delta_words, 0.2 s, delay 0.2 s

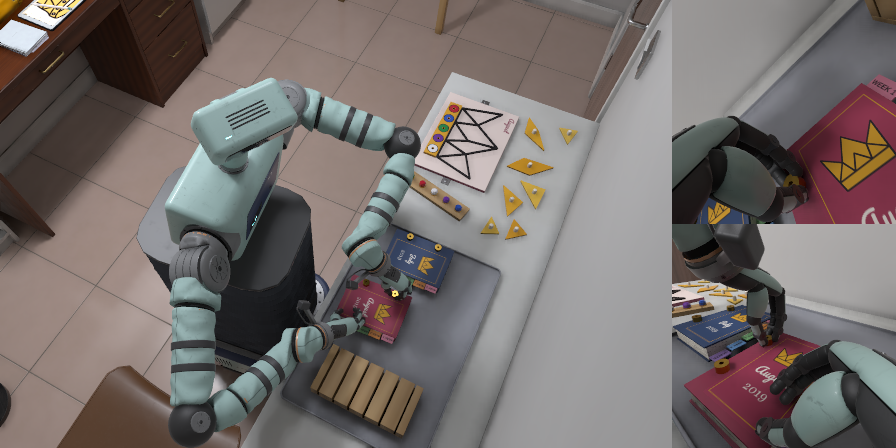R 6 1390 541, 9 71 70, 99 -2 -11, 23, tips 13 22 104, 20 57 105, 5 57 105. L 126 1393 591, 0 100 0, -95 0 31, 8, tips 14 -29 104, 20 -47 105, 4 -51 105. Base. Camera 1438, -1 87 50, 100 2 0

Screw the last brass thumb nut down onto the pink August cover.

R down 4 tipleft 1 open 2t500500500i500500500m499503502 L right 2 up 1 away 1 cw 31 close 8t502478491i497509497m500511495 B500500500
